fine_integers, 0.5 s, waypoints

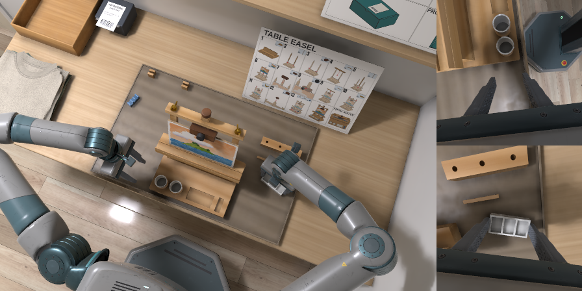R 575 -195 31, 0 0 -100, -25 -97 0, 89. L 394 250 92, 2 -26 -97, -100 -7 0, 62. Camera 235 -135 1455, 25 12 -96, 43 -90 0
57510,-19505,3098,31157,-3877,7,8922,39415,24996,9199,21546,-20117,2828,6211

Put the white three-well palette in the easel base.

50465,-18094,9306,31308,-2337,19,7940,39420,24998,9197,21544,-20117,2852,6210
